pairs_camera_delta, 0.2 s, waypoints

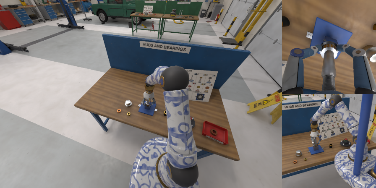R 63 78 836, 0 67 75, -89 -34 30, 46, tips 0 -31 145, 27 16 146, -27 16 146. Base. Camera 760, 0 -67 -75

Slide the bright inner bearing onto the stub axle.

position x=+0 y=-3 z=-3 rotation rx=-0.1 ry=-0.3 rz=-0.4 grip=+3 thumb thumb_x=+0 thumb_y=-3 thumb_z=+0 index index_x=+2 index_y=+1 index_z=+0 middle middle_x=-2 middle_y=+2 middle_z=+0 | base forward=+0 left=+0 turn_left=+0.0
